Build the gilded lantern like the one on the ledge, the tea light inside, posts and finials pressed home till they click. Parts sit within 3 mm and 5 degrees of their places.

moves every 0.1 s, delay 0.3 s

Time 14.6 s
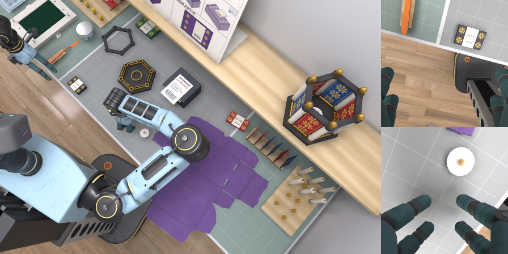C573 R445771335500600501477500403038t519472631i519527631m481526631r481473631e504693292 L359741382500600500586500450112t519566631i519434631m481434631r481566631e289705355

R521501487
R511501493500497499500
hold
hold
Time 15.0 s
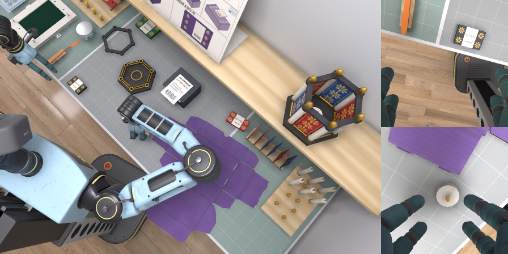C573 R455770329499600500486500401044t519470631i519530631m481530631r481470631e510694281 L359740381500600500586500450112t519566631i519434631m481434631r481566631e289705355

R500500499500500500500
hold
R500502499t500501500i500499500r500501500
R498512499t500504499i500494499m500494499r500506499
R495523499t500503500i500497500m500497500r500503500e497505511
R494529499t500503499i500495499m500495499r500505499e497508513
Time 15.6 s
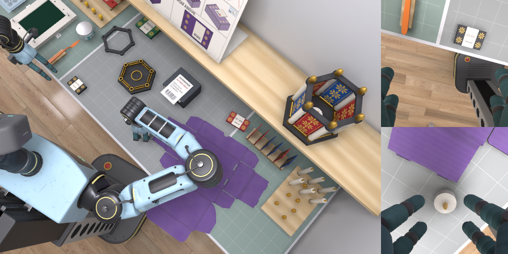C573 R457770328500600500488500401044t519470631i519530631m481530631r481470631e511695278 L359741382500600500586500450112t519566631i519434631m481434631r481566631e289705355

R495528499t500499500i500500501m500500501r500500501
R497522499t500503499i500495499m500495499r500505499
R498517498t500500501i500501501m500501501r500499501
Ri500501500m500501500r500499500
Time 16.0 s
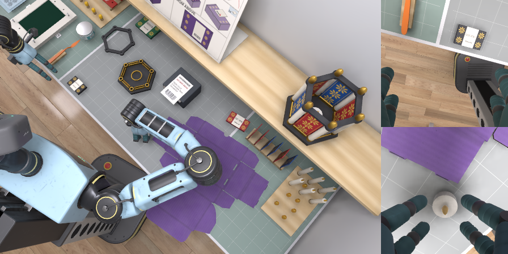C573 R456777328500600500487500401036t519473630i519526631m481526631r481474631e510697282 L359741381500600500586500450112t519566631i519434631m481434631r481566631e289704355

hold
R500501499
hold
hold
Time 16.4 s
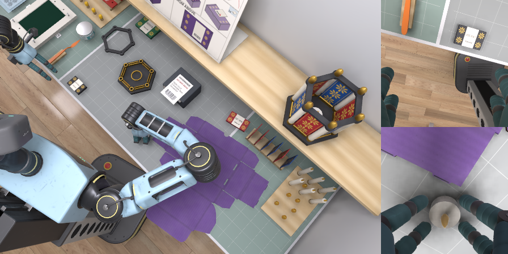C573 R455782328500600500487500401035t519474631i519525631m481525631r481475631e510699283 L359741381500600500586500450112t519566631i519434631m481434631r481566631e289704355

R500501499t500505500i500495500m500495500r500505500
hold
R500501499t500505500
Rt500505500i500495500m500495500r500505500
Rt500505500i500495500m500495500r500505500
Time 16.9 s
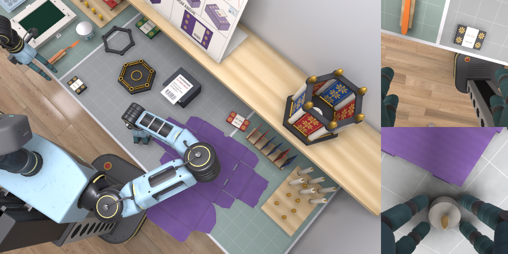C573 R455783328500600500487500401033t519475631i519525631m481525631r481475631e510699283 L359741381500600500586500450112t519566631i519434631m481434631r481566631e289704355

Rt500505500i500495500r500505500
Rt500505500i500495500m500495500r500505500
Rt500501500i500499500m500499500r500501500
Rt500506498i500491497m500490497r500509497
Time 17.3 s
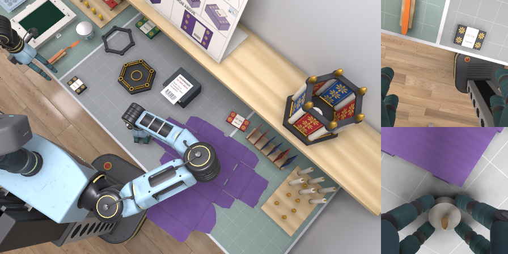C573 R455783328500600500487500401021t519482631i519519631m481519631r481481631e510699283 L359741381500600500586500450112t519566631i519434631m481434631r481566631e289704355

Rt500512494i500482492m500482492r500518492
R500497499t500516493i500476489m500476489r500524489
R500492499i500479490
R500482499t499513495r500520491
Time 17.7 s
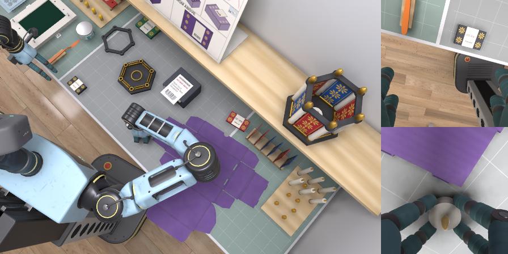C573 R455783328500600500487500401016t519484631i519516631m481517631r481483631e510699283 L359741381500600500586500450112t519566631i519434631m481434631r481566631e289704355

R500476499
R500479499r500521490
hold
hold
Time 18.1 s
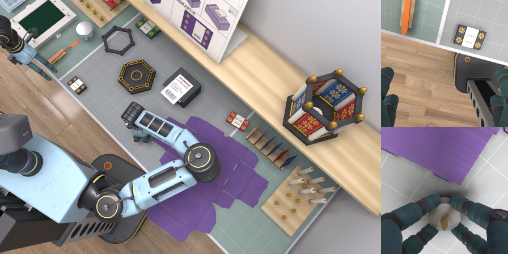C573 R455780328500600500487500401009t520488629i519513630m481515630r481485630e510698283 L359741382500600500586500450112t519566631i519434631m481434631r481566631e289704355

hold
hold
R498496511
R495492524
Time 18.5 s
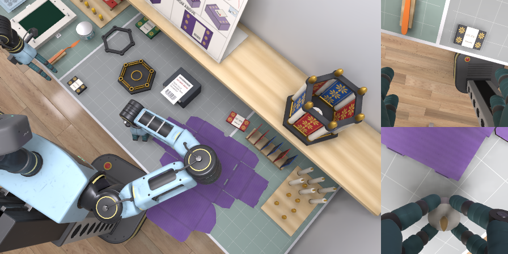C573 R455776328500600500487500401009t520488629i519513630m481515630r481485630e510696281 L359741381500600500586500450112t519566631i519434631m481434631r481566631e289704355

R492488542
R489485555
R487484564
R486483568
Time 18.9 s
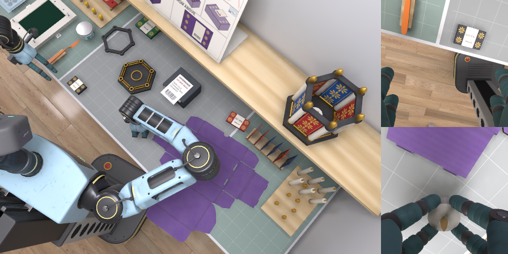C573 R454774333500600500487500401009t520488629i519513630m481515630r481485630e509696284 L359740381500600500586500450112t519566631i519434631m481434631r481566631e289704355

R486483570e463499545
R486484570
R486487571
R486490571
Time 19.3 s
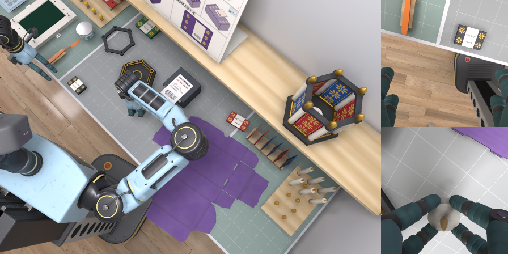C573 R450768357500600499487499401009t520488629i519513630m481515630r481485630e498695301 L359741382500600500586500450112t519566631i519434631m481434631r481566631e289704355

R487496569
R488503563
R491512546
R494517528
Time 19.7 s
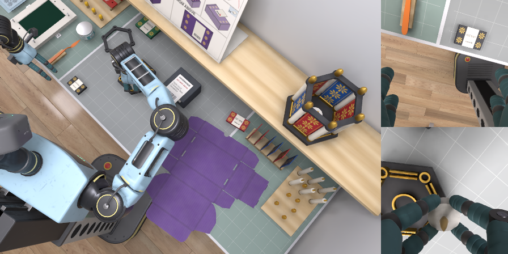C573 R445765380500600498488498401009t520488629i519513630m481515630r481485630e482698315 L359741382500600500586500450112t519566631i519434631m481434631r481566631e289704355

R498514513
hold
hold
hold
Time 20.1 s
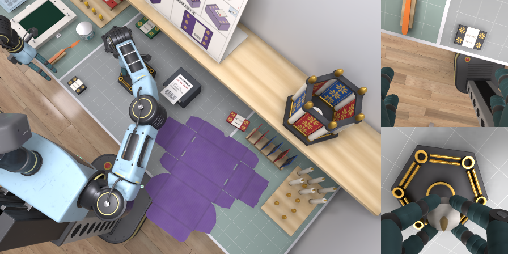C573 R442769393500600499487499401009t520488629i519513630m481515630r481485630e469704321 L358741382500600500586500450112t519566631i519434631m481434631r481566631e289704355

hold
R501506498
R502513498
R503518498
R503519498
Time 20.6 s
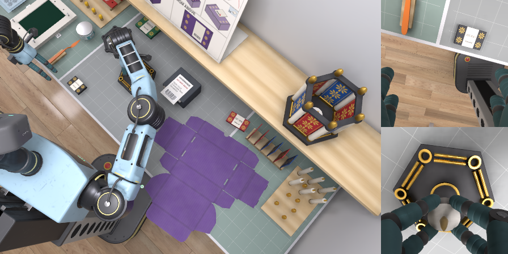C573 R442770393500600500487500401009t520488629i519513630m481515630r481485630e469705322 L358741382500600500586500450112t519566631i519434631m481434631r481566631e289704355

R502516498
R502512498
R501510498
R500508498
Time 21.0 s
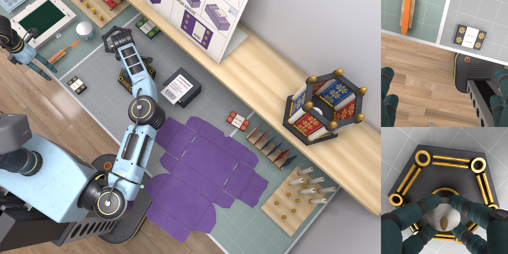C573 R443776393500600500487500401009t520488629i519513630m481515630r481485630e469708322 L359741382500600500586500450112t519566631i519434631m481434631r481566631e289704355

R500506499
hold
hold
hold
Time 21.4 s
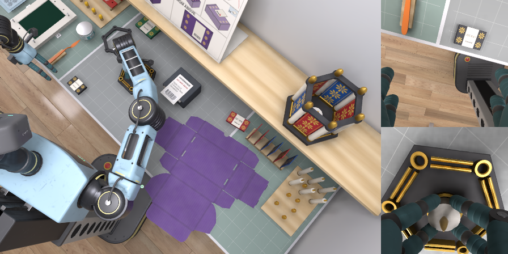C573 R443779393500600500487500401009t520488629i519513630m481515630r481485630e469709322 L359741382500600500586500450112t519566631i519434631m481434631r481566631e289704355

Rt499510495r500521490
Rt499505497i500488494m500486494r500514494
Rt499495501i500501500m500499499r500501499
Rt499488502i500511501m500508501r500491501
R500501499t499487502i500512501m500510501r500490501
Rt499487502i500513502m500511502r500489502
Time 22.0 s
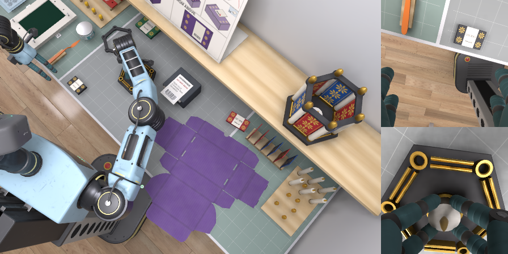C573 R443779393500600500487500401009t520488629i519513630m481515630r481485630e468710322 L358741381500600500586500450112t519566631i519434631m481434631r481566631e289704355

R500501498t499494501i500511502m500511502r500494501
Rt500499500i500504501m500511502r500498500
Ri500499500m500512502
Rm500506501
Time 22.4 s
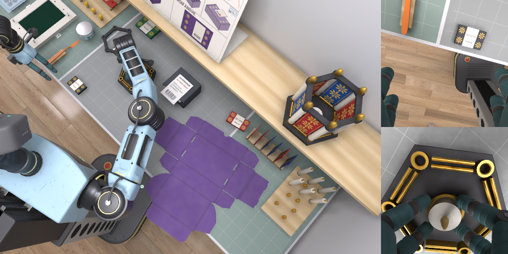C573 R443780393500600500487500401031t519475631i519523630m481519630r481477631e468710322 L358741382500600500586500450112t519566631i519434631m481434631r481566631e289704355

Rt500501500m500499500
R501496498m500496500
R500493498
R500484498
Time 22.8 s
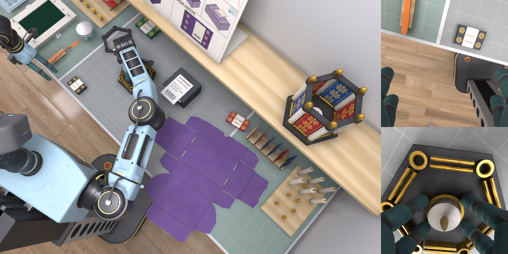C573 R443780393500600500487500401036t519474631i519526631m481529631r481475631e468710322 L359741382500600500586500450112t519566631i519434631m481434631r481566631e289704355

R501475498
R506467495500500499500
R513462489500499498500
R526462479499496495500
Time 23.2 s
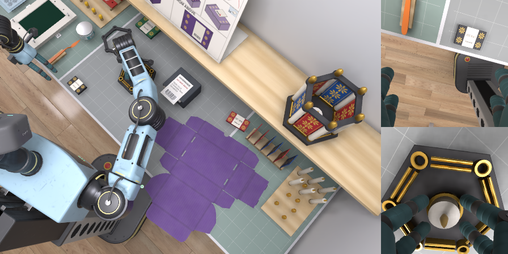C573 R443777393500600500487500401034t519475631i519525631m481526631r481475631e469708322 L359741382500600500586500450112t519566631i519434631m481434631r481566631e289704355

R539465470499494493500
R548471463499493491500
R554477458499492490500
R556482456499492490500
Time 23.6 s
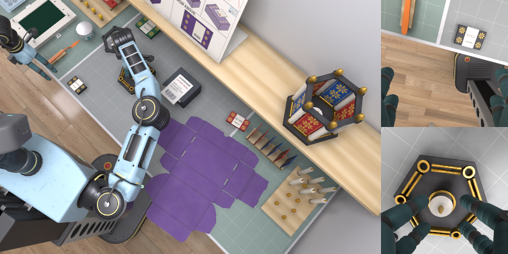C573 R447767390502600500489500401034t519475631i519525631m481525631r481475631e474702319 L358741382500600500586500450112t519566631i519434631m481434631r481566631e289704355

R557486456499492490500e539480461
R557489455499493490500
R558490455499493490500
R558492455499493490500
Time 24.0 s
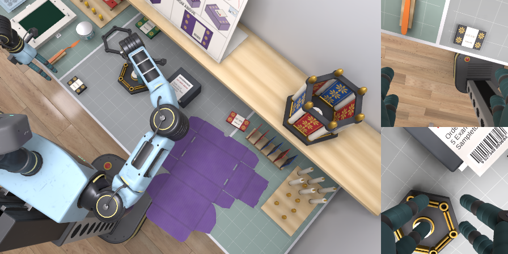C573 R466758377514599501498501400034t519475631i519525631m481525631r481475631e492692306 L359741382500600500586500450112t519566631i519434631m481434631r481566631e289705355

R559493455499493490500
R558493455500493490500
R558494455500493490500
R558494455500492490500e521501445
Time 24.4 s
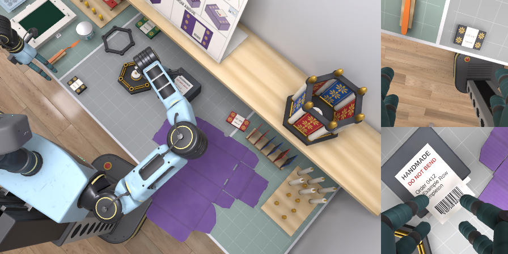C573 R482755364523597502506501400034t519475631i519525631m481525631r481475631e501688294 L359741382500600500586500450112t519566631i519434631m481434631r481566631e289705355

R558495455500492490500e517503444
R558495455501492490500
R558495455501493490500
R558495454501493490500
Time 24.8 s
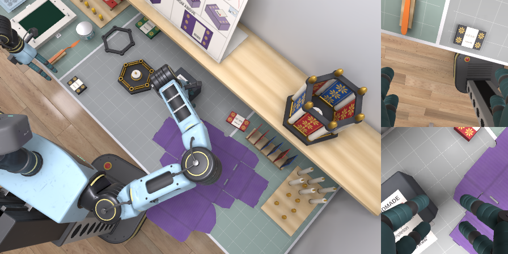C573 R502752350534594506514501401034t519475631i519525631m481525631r481475631e510688276 L359740381500600500586500450112t519566631i519434631m481434631r481566631e289705355

R558495454501493490500
R558495455502493490500
R558495455502493490500
R558495454502493490500
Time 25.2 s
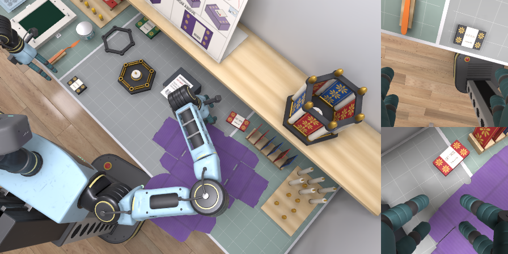C573 R521751336543590511523501403034t519475631i519525631m481525631r481475631e514692256 L359740381500600500586500450112t519566631i519434631m481434631r481566631e289705355

R558494454502493489500
R558494454503493489500
R558494453503493489500
R558494453503493490500
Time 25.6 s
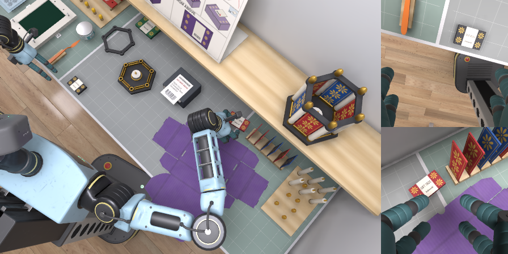C573 R540749322550585517531501405034t519475631i519525631m481525631r481475631e513703236 L359740381500600500586500450112t519566631i519434631m481434631r481566631e289705355

R558495453503493490500
R558495454504493490500e479524474
R558494454504493490500e482521480
R558495455504493490500e485517485
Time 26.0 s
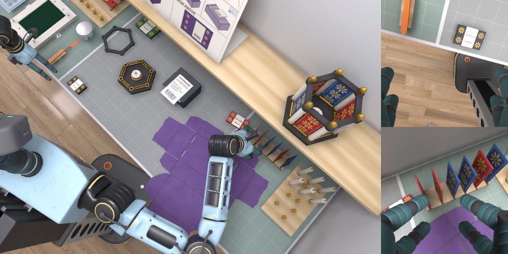C573 R561746306558577526540501408034t519475631i519525631m481525631r481475631e505716219 L359740381500600500586500450112t519566631i519434631m481434631r481566631e289704355

R558496455504493490500e489513490
R558497458505493490500e494507495
R555498461505494491500e499504500
R546499468504496493500
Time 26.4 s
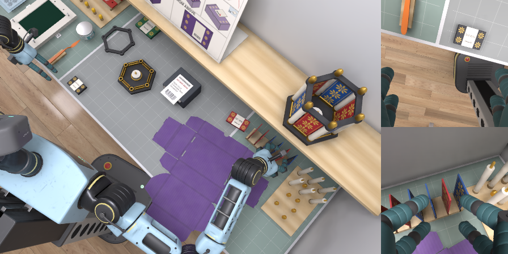C573 R580745292563570534547500412034t519475631i519525631m481525631r481475631e500721213 L359740381500600500586500450112t519566631i519434631m481434631r481566631e289704355

R535499477
R522499486
hold
hold
